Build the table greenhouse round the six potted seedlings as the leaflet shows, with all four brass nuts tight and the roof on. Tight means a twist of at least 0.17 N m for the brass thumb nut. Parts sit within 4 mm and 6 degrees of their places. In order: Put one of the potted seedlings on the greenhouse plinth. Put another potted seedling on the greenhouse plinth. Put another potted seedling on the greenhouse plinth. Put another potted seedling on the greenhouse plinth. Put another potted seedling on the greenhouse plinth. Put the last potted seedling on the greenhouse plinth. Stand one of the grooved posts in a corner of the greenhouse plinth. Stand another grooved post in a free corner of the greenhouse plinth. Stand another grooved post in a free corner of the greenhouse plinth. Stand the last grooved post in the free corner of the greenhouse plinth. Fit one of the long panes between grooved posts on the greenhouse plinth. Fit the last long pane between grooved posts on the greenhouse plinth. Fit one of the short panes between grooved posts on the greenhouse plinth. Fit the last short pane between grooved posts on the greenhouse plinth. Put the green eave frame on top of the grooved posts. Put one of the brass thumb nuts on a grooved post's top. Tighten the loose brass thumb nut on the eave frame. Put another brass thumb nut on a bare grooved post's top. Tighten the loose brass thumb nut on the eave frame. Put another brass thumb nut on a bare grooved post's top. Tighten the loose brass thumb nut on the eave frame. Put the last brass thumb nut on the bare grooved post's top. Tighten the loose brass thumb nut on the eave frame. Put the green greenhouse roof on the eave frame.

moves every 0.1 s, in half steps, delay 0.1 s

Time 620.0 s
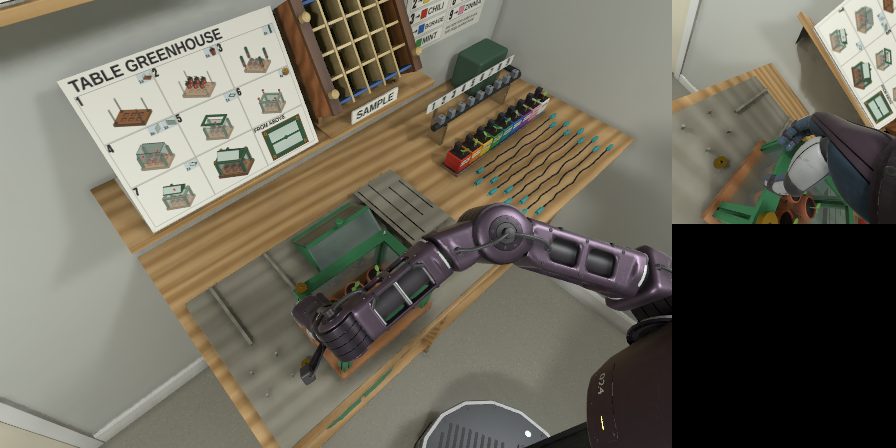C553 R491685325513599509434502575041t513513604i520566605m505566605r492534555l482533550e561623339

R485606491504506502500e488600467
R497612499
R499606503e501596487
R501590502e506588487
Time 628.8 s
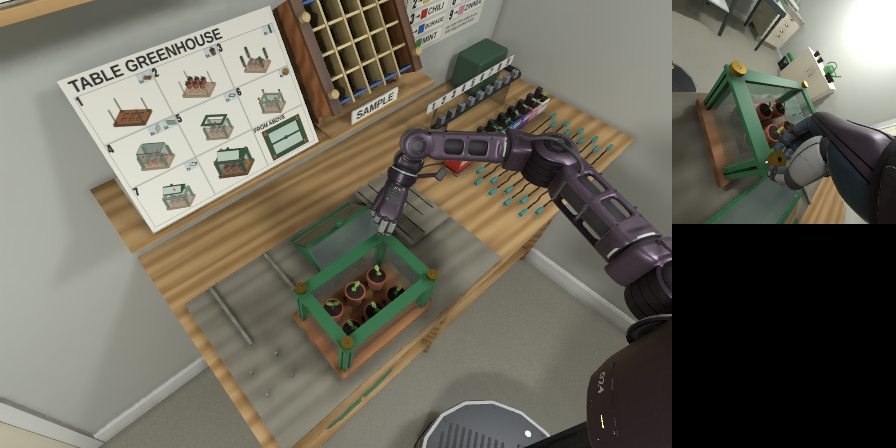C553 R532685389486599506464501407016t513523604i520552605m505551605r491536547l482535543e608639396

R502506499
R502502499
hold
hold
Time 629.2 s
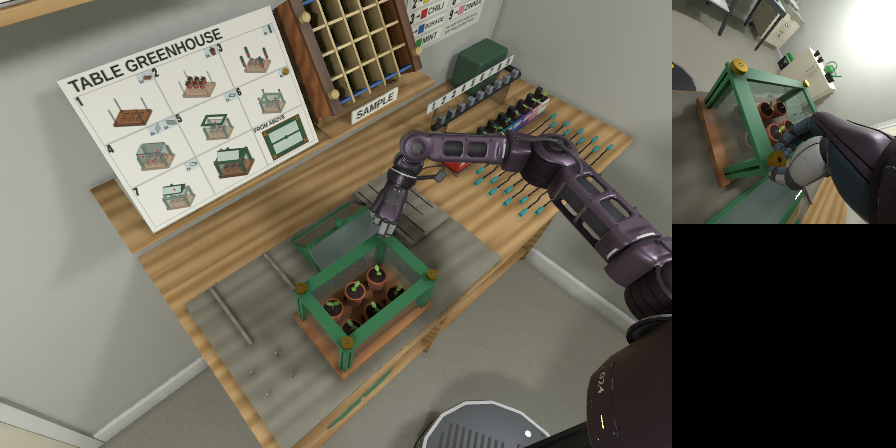C553 R532687389486599506464501407017t513523604i520552605m506552605r491536547l482535543e608640396

R502500496
R502504496
R502506499
hold
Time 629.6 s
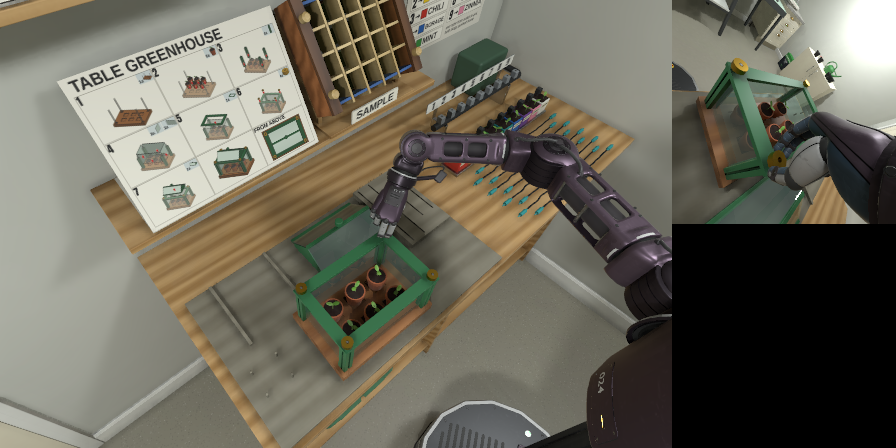C553 R532687389486599506464501407017t512523604i520552605m506552605r491536547l482535543e608640396

R503500498
Rt502514496
hold
Rt502511497i499497499m499492497
R503498498t500504499i500499500m500497499
R503496498t500499500i500501500m500501500
Rt500497500i500503500m500503500
Rt500495500i500505500m500505500
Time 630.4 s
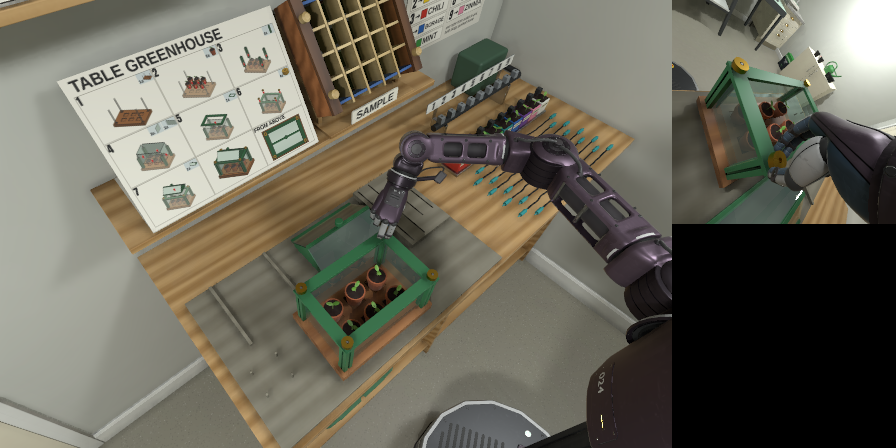C553 R532687389486599506464501407020t512521604i520553605m506554606r491536547l482535543e608640396

R501498497t500494500i500508500m500508499r500500501l500499503
Rt500498500i500506500r500498505
Rt501500500m500504500r500499504l501498505
Rm500501500l500500503
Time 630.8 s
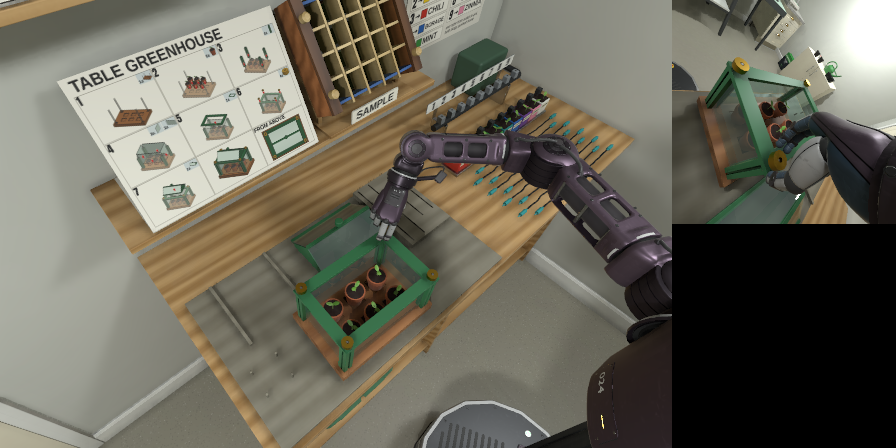C553 R532687389486599506464501407032t512517604i520561605m506561605r492534550l482534545e608640396

R501498497499500498500r500500502l500500502
R501498497498500494500l500500501
R501498497495500489500r500500502l500500501
R499500498495500484500r500500502l500500501
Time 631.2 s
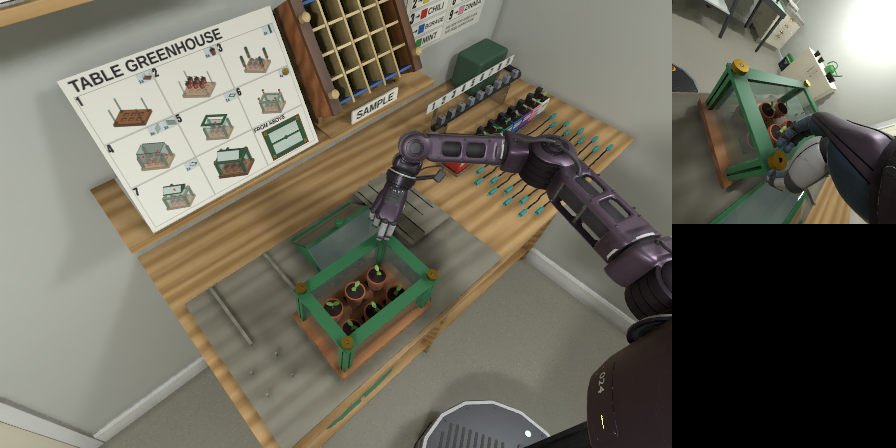C553 R532687389488599505464501407031t513518604i520561605m506562605r492534553l482534548e607640396

R500500500494500483500l500500501
R500500500495500484500r500500502
R501498497496500490500e482490490
R501498497r500499501
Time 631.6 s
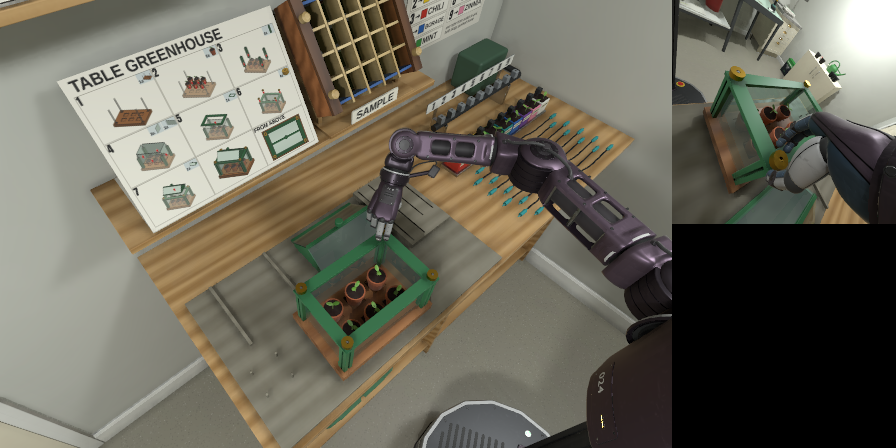C553 R532687389499600500464500407031t513518604i520561605m506562605r492534555l481534549e602640393

hold
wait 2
Rl501498499
hold
hold
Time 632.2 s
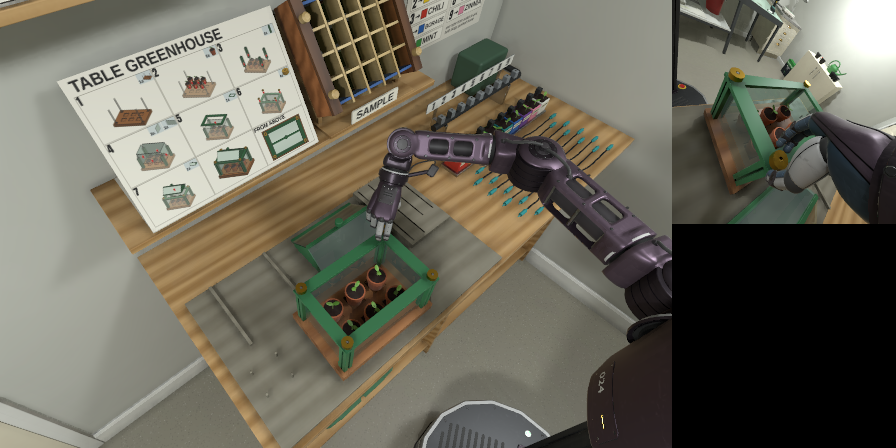C553 R532687389500600500464500407031t513518604i520561605m506562605r492533555l482533549e600639393

Rl501499500
hold
Rl501499501
hold
Rl501499501
hold
Rl501499501
hold
Rl501499501
hold
R500500493
R497500488499500498500
R500500481
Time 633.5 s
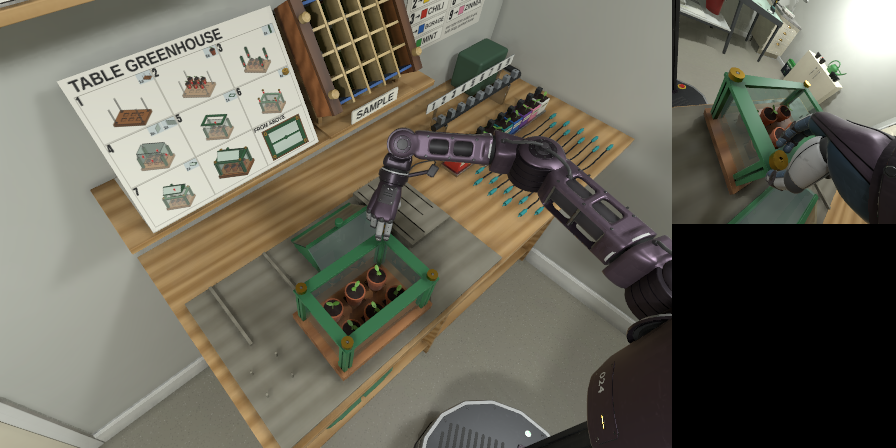C553 R532687389500600500464500407031t513518604i520561605m506562605r492533556l484529551e600639393

R511500476
R515498471
R509498466
R495498465
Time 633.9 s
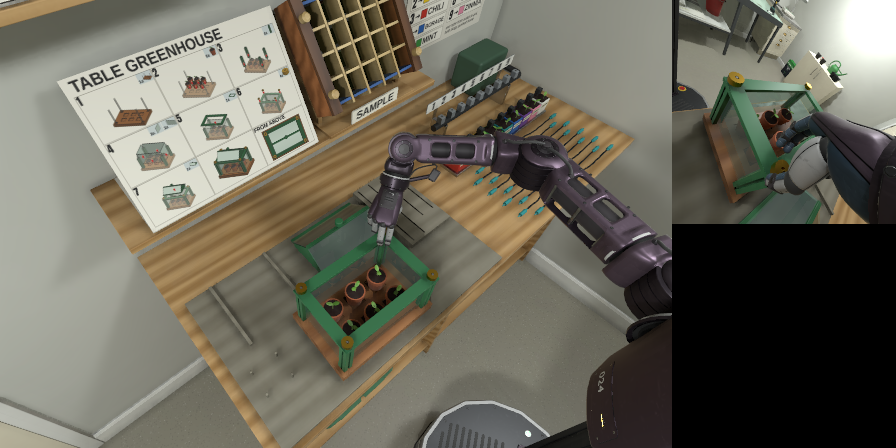C553 R533688386501600500464500407035t512514605i520561605m506562605r492533556l484529551e602639394

R481498470
R472500482
R470500498
R471500511
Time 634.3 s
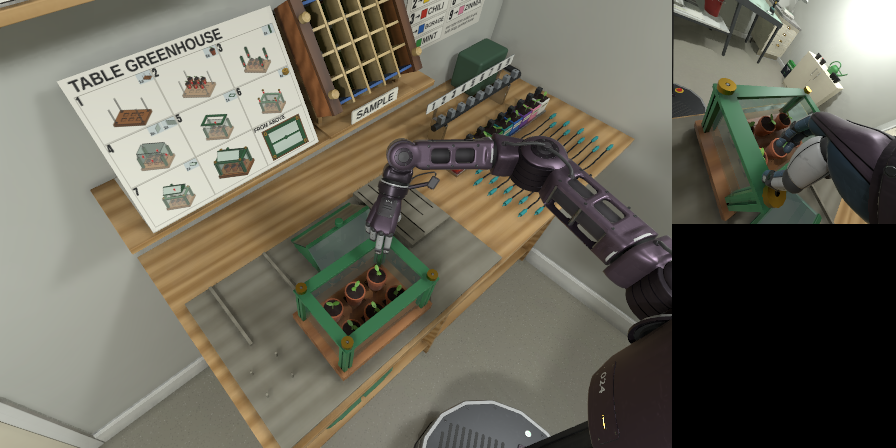C553 R530687380501600500464500407033t517516605i520561605m506562605r492533556l484529551e600639393

R480500525
R492502531
R507502533
R521502529
